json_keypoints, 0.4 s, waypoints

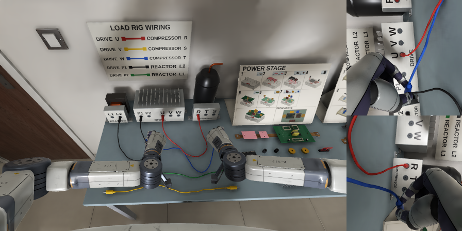R 497 -209 76, 59 -50 -64, 69 72 8, 2, tips 13 34 124, 16 57 126, 6 45 64, -10 42 58, -22 41 52. L 474 104 77, 54 56 -63, -77 64 -9, 1, tips 13 -36 124, 16 -59 125, 7 -45 65, -10 -43 58, -22 -41 53. Base. Head 0 52. Camera 125 0 707, 61 0 -79, 0 -100 0
{"right": {"points": [426.1, -149.6, 152.7, 489.6, -216.8, 75.4, 504.6, -201.3, 77.3], "thumb": [12.7, 33.9, 124.2], "index": [16.3, 56.5, 125.8], "middle": [6.5, 44.6, 64.3], "ring": [-10.0, 41.7, 57.6], "little": [-21.7, 41.2, 52.2]}, "left": {"points": [410.0, 36.6, 153.3, 466.3, 110.2, 76.4, 482.2, 97.1, 78.3], "thumb": [13.2, -35.9, 124.3], "index": [15.7, -58.6, 125.2], "middle": [6.7, -44.5, 64.9], "ring": [-10.1, -42.5, 57.6], "little": [-21.8, -41.1, 52.6]}, "base": [0.0, 0.0, 0.000], "head": [-0.001, 0.909]}

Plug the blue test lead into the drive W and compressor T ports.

{"right": {"points": [458.0, -162.1, 153.9, 545.0, -192.4, 76.3, 551.0, -172.8, 78.1], "thumb": [14.7, 46.1, 120.2], "index": [17.9, 46.3, 122.3], "middle": [6.4, 44.6, 64.0], "ring": [-10.2, 42.2, 56.2], "little": [-21.5, 41.5, 51.8]}, "left": {"points": [440.6, -1.4, 155.6, 525.8, 33.7, 78.1, 532.7, 15.1, 79.9], "thumb": [14.3, -47.4, 120.8], "index": [17.7, -47.7, 121.4], "middle": [6.7, -44.4, 63.8], "ring": [-10.2, -43.2, 56.2], "little": [-21.7, -41.5, 51.6]}, "base": [0.0, -0.1, 0.000], "head": [-0.002, 0.909]}
